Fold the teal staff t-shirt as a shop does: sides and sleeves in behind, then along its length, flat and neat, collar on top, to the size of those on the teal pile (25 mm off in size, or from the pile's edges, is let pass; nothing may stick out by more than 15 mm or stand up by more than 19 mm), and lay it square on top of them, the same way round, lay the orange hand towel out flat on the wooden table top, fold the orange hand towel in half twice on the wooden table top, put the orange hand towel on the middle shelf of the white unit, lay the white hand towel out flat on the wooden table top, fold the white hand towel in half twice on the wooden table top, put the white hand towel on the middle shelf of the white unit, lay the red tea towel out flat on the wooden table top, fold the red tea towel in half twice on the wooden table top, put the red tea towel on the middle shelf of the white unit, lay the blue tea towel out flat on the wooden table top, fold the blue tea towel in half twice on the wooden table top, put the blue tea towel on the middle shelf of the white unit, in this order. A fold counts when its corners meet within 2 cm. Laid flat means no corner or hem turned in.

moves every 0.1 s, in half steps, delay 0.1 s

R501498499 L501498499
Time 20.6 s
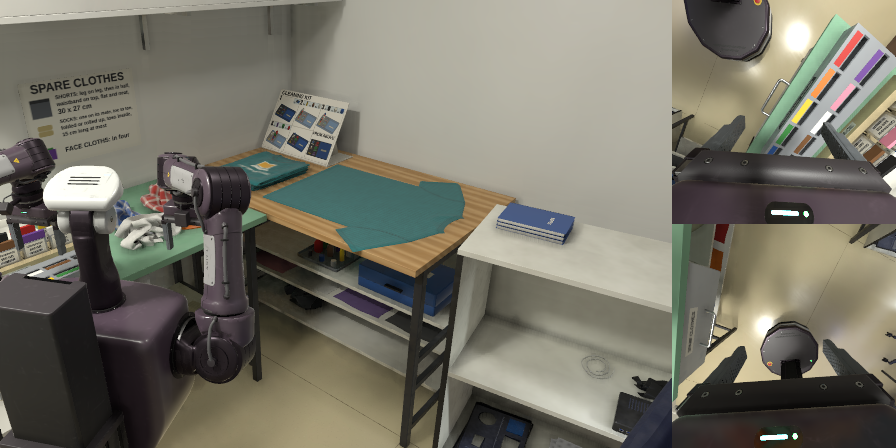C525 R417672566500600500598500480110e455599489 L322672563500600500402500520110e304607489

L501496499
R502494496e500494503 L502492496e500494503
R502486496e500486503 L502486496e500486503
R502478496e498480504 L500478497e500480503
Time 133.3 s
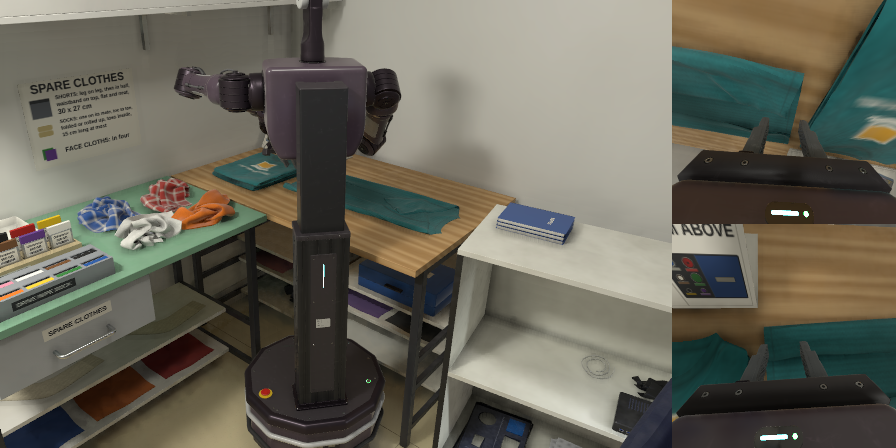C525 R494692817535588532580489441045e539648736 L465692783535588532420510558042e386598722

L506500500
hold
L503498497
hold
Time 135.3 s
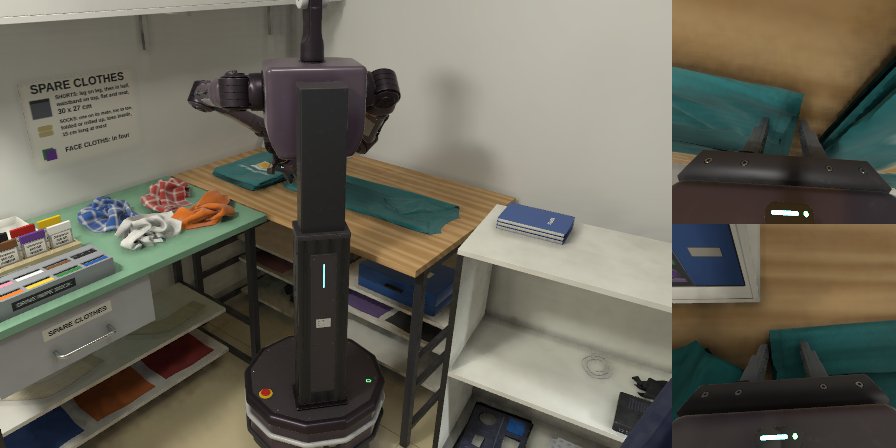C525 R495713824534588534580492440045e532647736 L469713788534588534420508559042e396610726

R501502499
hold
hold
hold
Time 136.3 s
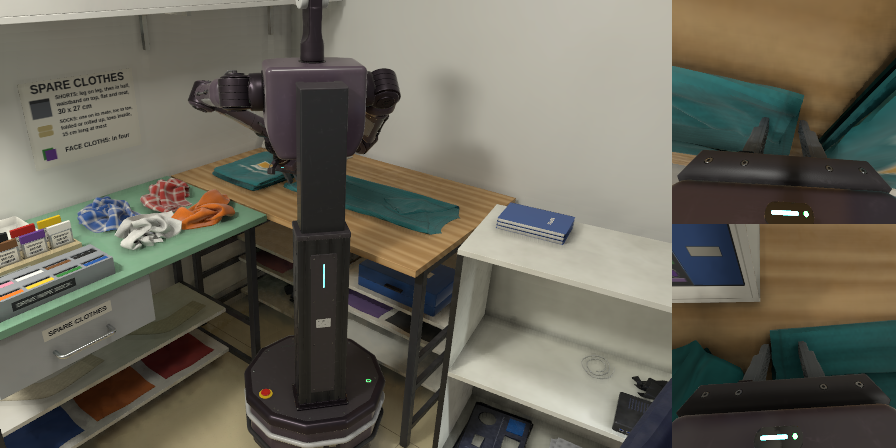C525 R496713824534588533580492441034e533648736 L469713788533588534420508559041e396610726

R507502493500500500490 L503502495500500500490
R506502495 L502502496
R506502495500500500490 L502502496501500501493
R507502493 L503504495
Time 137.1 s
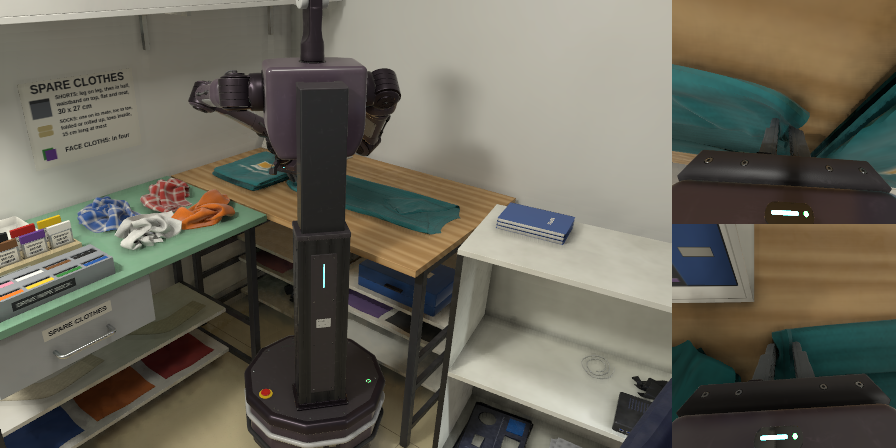C525 R497713823534588534580492441022e535649735 L471713787534588534420508559007e396610726

R515502490500500500490 L509504489
R510504491499500501493 L506504489
R506504495499500501493
R504502496500500500493 L502504496499500501500
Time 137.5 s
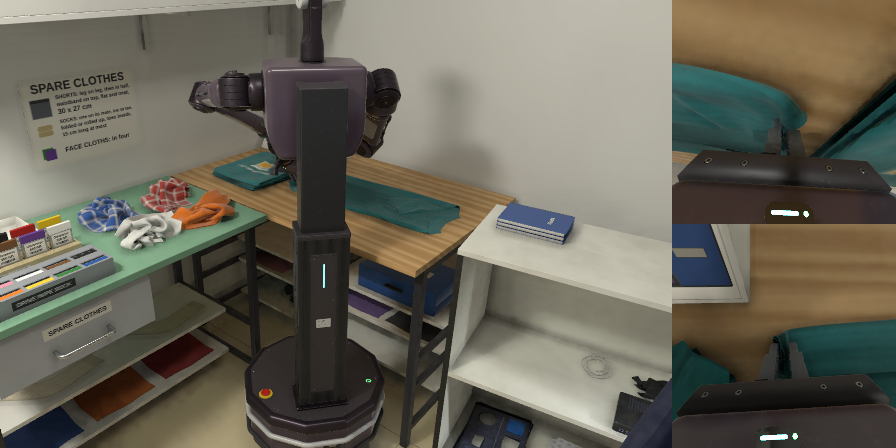C525 R499713822533588534580493441011e537650734 L472713786534588534420508559007e396611726

R504502496500500500495
hold
hold
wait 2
R503494497 L500494494
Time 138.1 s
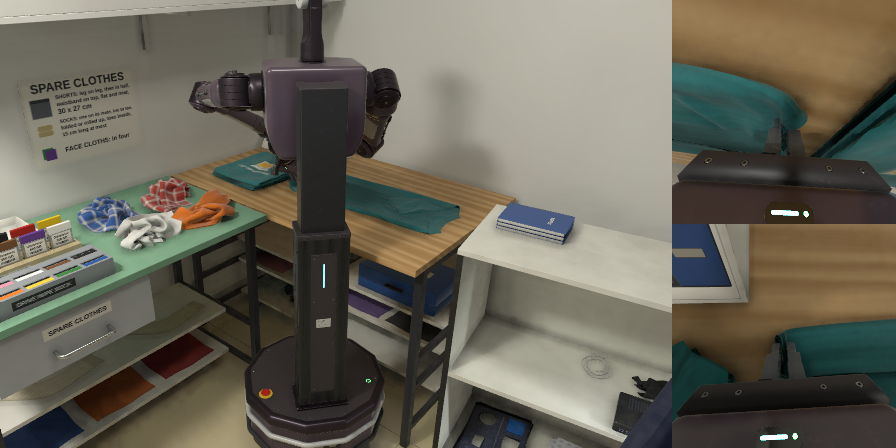C525 R499713821533588534580493441009e538650733 L473713786534588534420508559007e396611726

R503482497 L500482494
R501466499 L500466500
R499454499 L500454500e496474504
R499448499 L499450499501502501500e496470504
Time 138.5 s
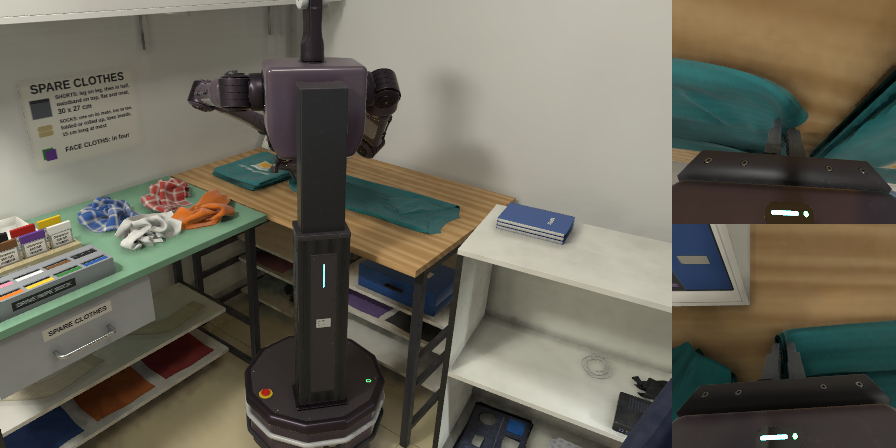C525 R499708821533588534580493441009e539650734 L472708786533588534420508559006e395607726

R499446499501502501500 L497448500e493472501
R499446501 L496446501501500501500e492472499
R496446501503500503500 L494446502503500503500e496470501
R493442504505500506500 L494444505505500506500
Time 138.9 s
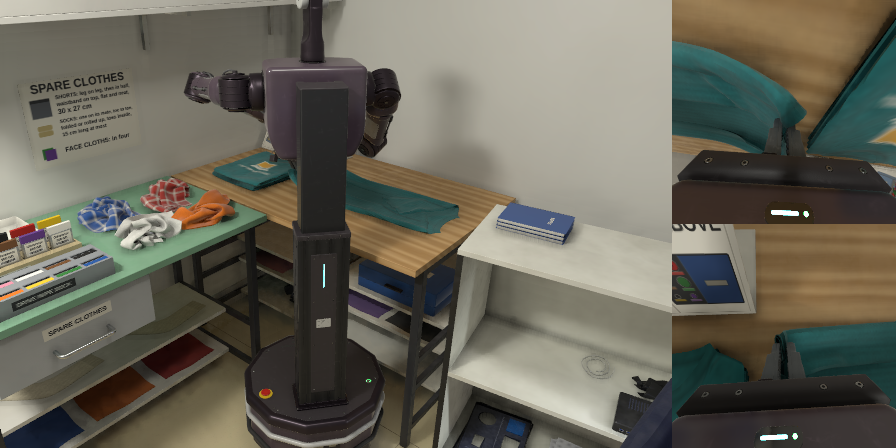C525 R498695822532588535580495440009e541649735 L471695786532588535420506560006e392600726

R491440505505500506500 L493440507505500509500
R490438506505500506500 L488438508505500509500
R487438509507500507500 L485438510507500507500
R484436512507500507500 L482438510505500506500
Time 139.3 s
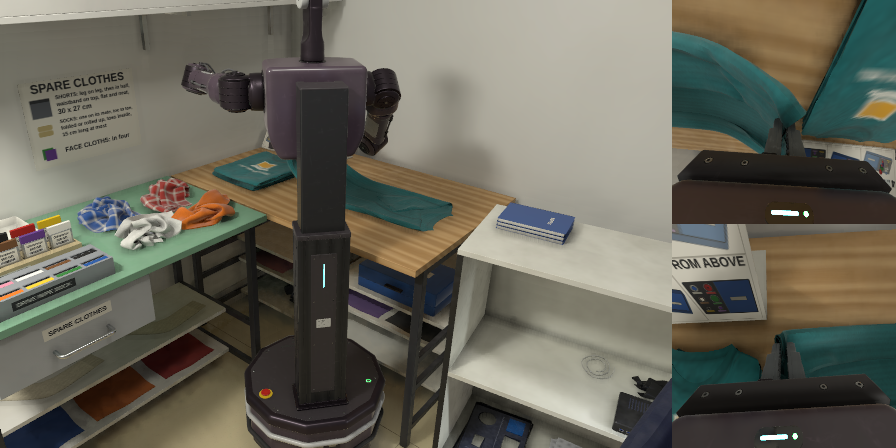C525 R495682824527588538580502440008e541648737 L469682788527588539420498560006e390593725

R481436512507500507500 L482438510504500507500e500462500
R481438512505500509500 L482438513505500509500e500460497
R482440513504500507500 L484440512507500507500e503462497
R484442512505500506500 L482442510504500507500e498472494
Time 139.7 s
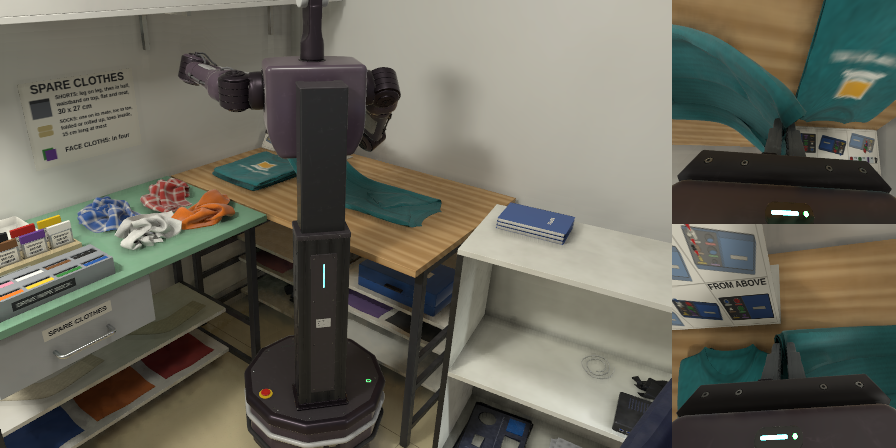C525 R492670827522588541580508440008e538645740 L465670791523588542420492560006e389584724

R482440513505500506500 L482440513504500507500e498474494
R479442513505500506500 L481442514504500504500e500470494
R479444513504500504500 L479444513504500504500
R478442514504500504500 L476442516505500506500
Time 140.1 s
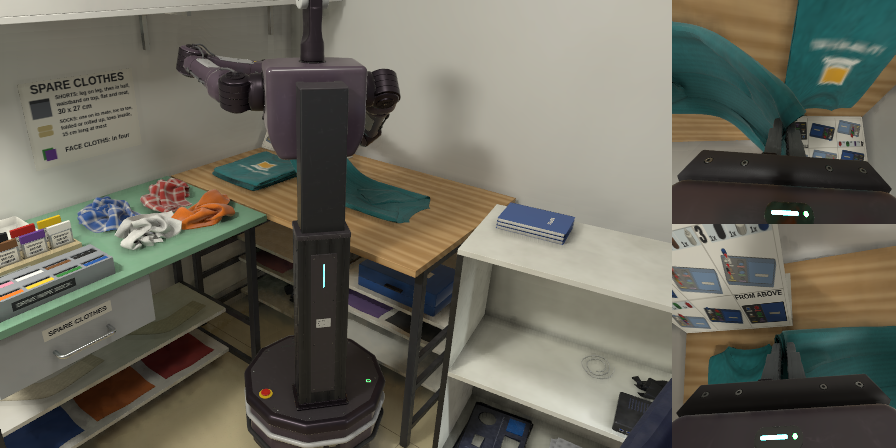C525 R487656830518588545579514440008e534640743 L460656795519587545421486560006e388578721

R476442516505500506500 L478442517504500507500
R478444517505500506500 L478444517504500507500
R478446517505500506500 L478446517504500504500
R482456513504500504500 L479456513504500504500
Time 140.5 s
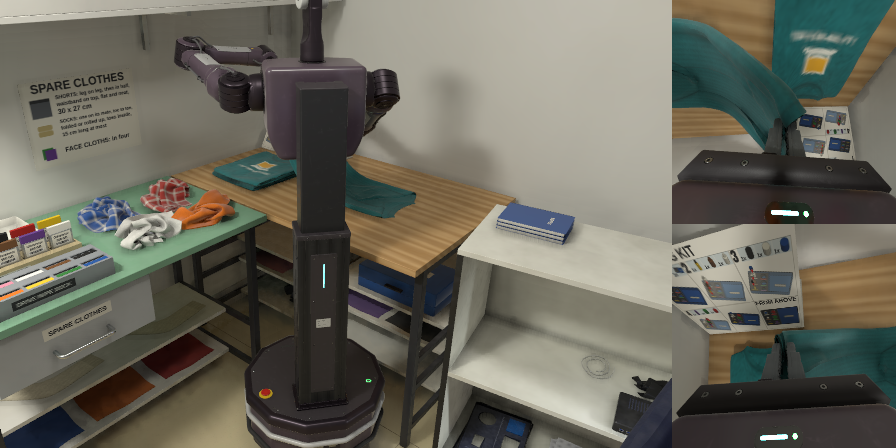C525 R482645834515587547578518441008e529633747 L456645798515587547422481559006e388572719

R485468508 L487468509
R494482502501500501500 L494484502
L500494500
hold
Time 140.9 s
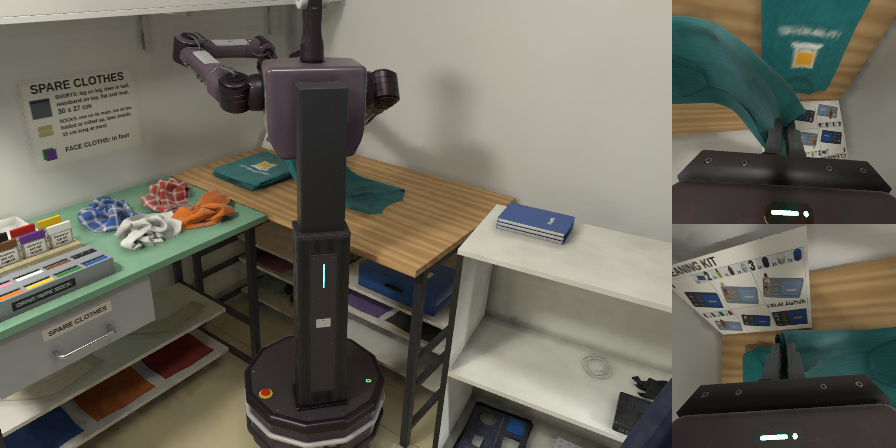C525 R479640836514586548578520441008e527631748 L453640800514586548422480559006e388571719

hold
hold
hold
L502500496
R500498497 L500500494
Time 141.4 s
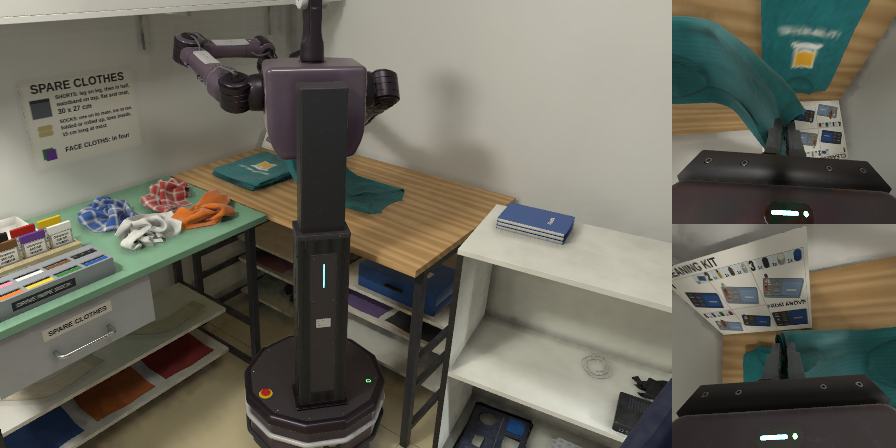C525 R479640836514586548578521441008e527631748 L453640800514586548422480559006e388571719

hold
hold
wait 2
R487496509501500501500 L487496509501500501500e503494500
R472494520 L470494521
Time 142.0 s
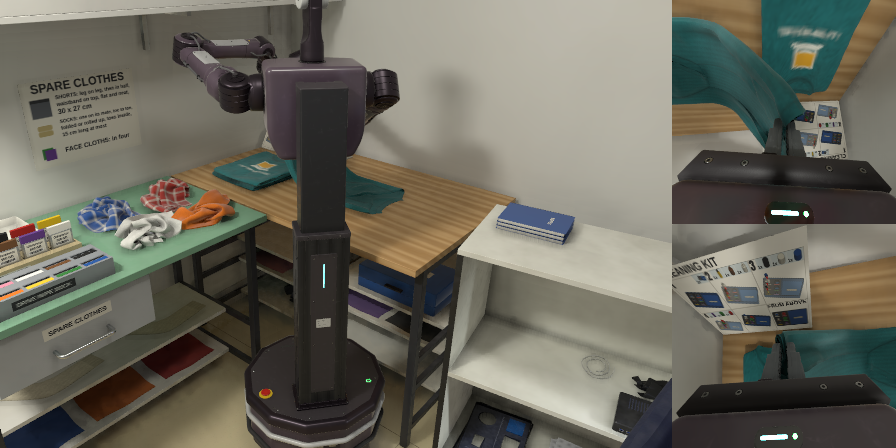C525 R479640836514586548578521441008e526630749 L453640800514586548422479559006e387570718

R463492525503500503500 L462492526503500503500
R465494523504498504500 L465494523504500504500
R484494512505498506500 L484494512504498504500
R506496495505500506500 L506496495505500506500
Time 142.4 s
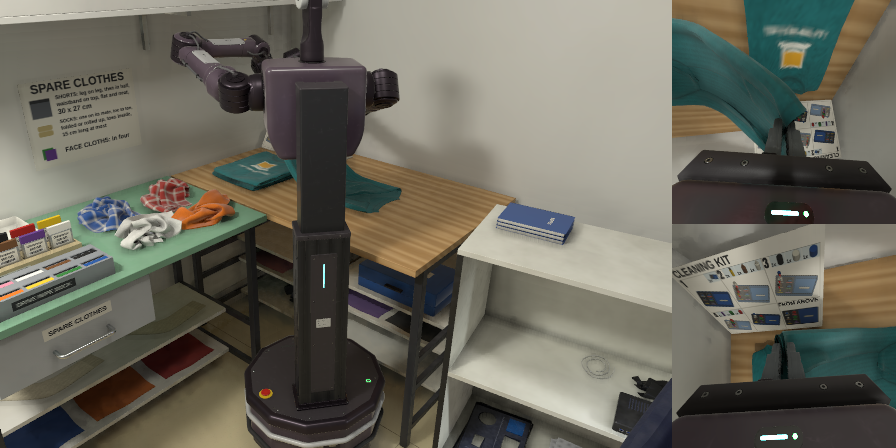C525 R471639842511586550578524442008e520624750 L444639806511586550422476558006e386570717

R538500474507500507500 L536498474508500509500
R559500458506500510500 L558500457506500510500
R568502450506500510500 L568500450505500509500
R567502449505500506500 L568502450505500506500e534488520
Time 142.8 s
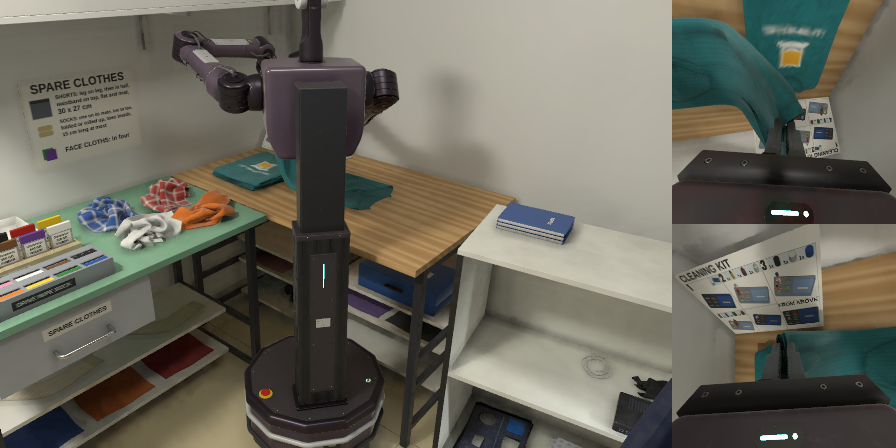C525 R481639834505584555576532444008e531637745 L455639799506584554424468557006e390568720

R564506451 L564506451501500499500e529492517
R561508454 L558508454498500491500
R558510457497500497500 L557510455495502488500
R556514458496502496500 L556512458496502490500
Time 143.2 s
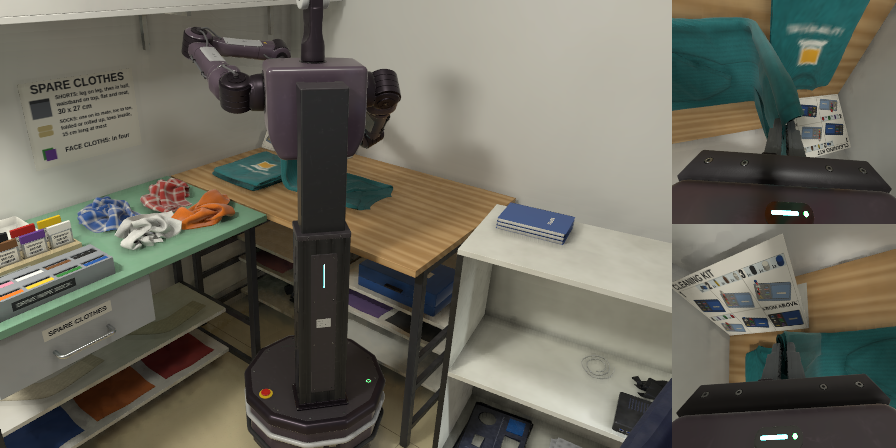C525 R493640826504583556576533444008e541646739 L467640790509583554423471557006e395568723

R553516461 L553516461498502491500
R552520462 L550520463
R549528465500500500500 L546528464502500496500
R545534466501500501500 L545534466e531510520
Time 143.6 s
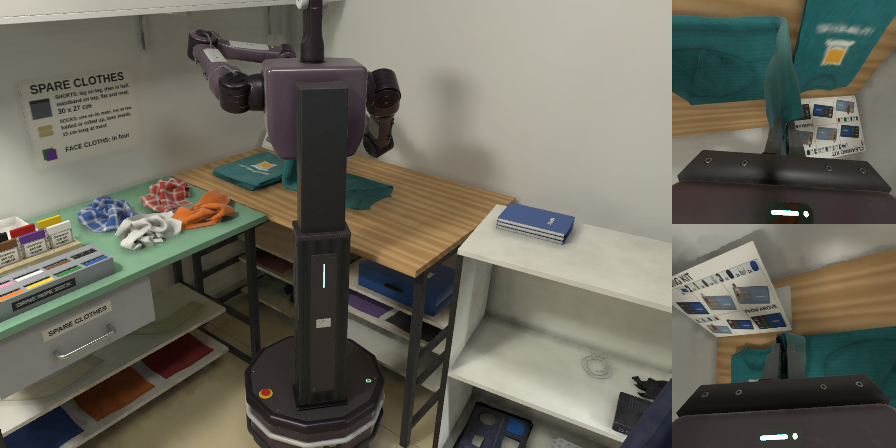C525 R506646817506584555576532443008e550653731 L479646781514583553422476558006e400570727

R540540467e523532448 L540540467503502497500
R540546470 L539546468
R539550471501500501500 L539550468503502497500
R539552471 L539550471
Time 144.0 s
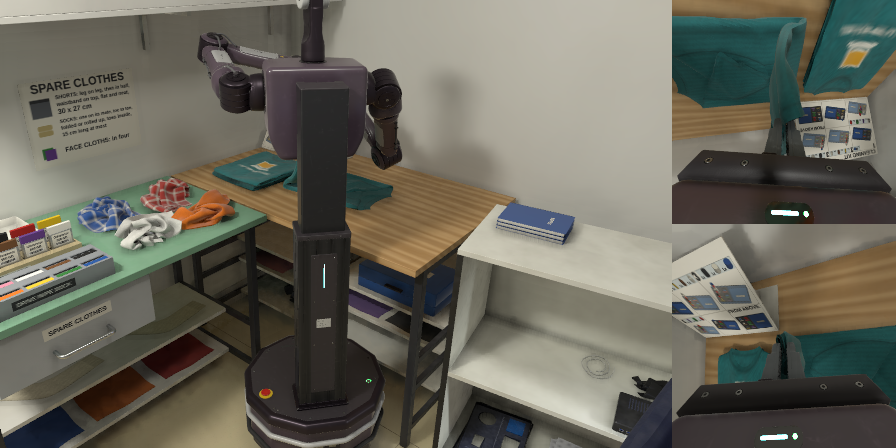C525 R515656810505583555576533444008e556659718 L488656775516582555423476558006e408574732

R537552470 L537550470503500497500
R536550471 L536550471
R536548471501500501500 L536548471501500499500e544526517
R536546471 L536546471501502499500
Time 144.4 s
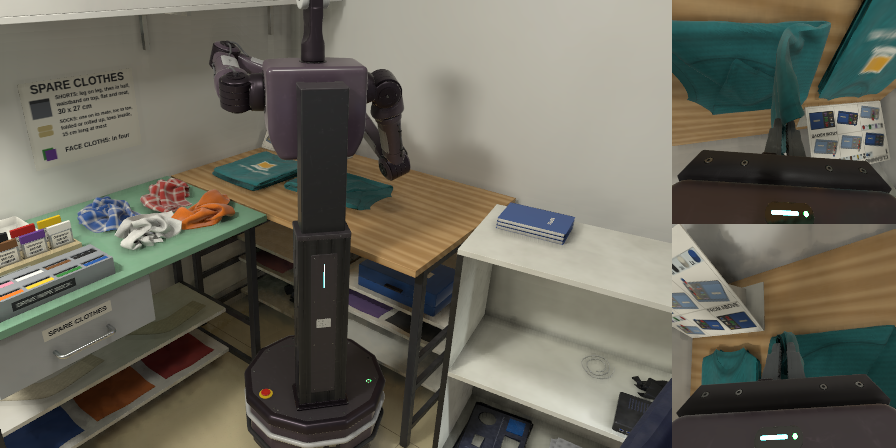C525 R523667804504583556575534444008e561663704 L497667769517581556422476558006e417581736

R536544471501502501500 L536544471
R536542471 L536544471501500499500
R534542472501500501500 L536542471
R534542472 L536542471
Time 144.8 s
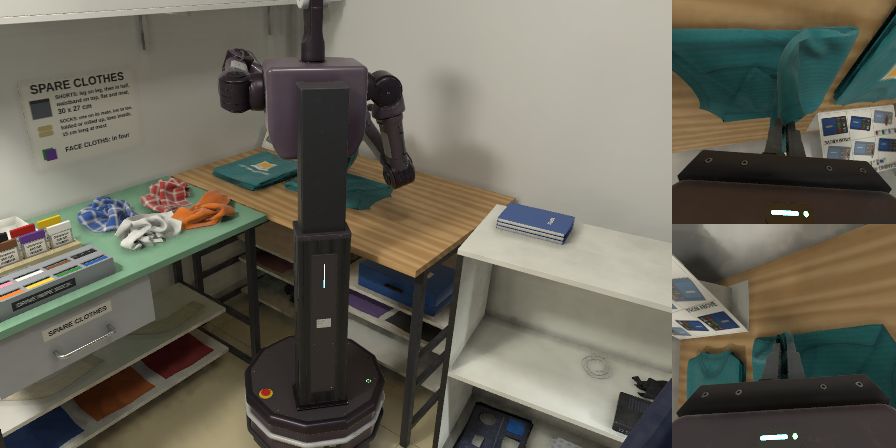C525 R531676799504583556575535444008e561665690 L504676764518580557422476558006e427588738

R534542472501500501500 L534540472e547528504
R534542472 L534540472e538542501
R534540472501500501500 L534540472e527566495
R533538474503500503500 L531540472e518580490
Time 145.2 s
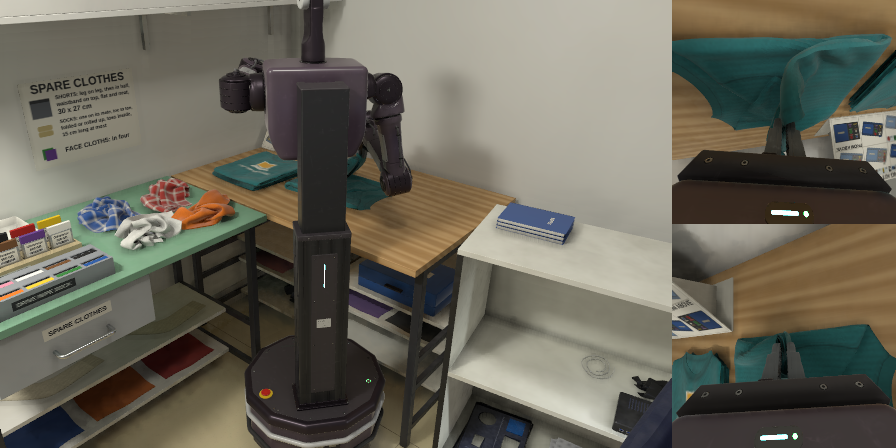C525 R539686793502582557574536444008e555666676 L512686758517581557422476558006e436599739

R531540472 L531540472e515580487
R534538472501500501500 L533538471e515580481
R534536472503502503500 L534536472e520568480
R531534472 L533534474e520556480
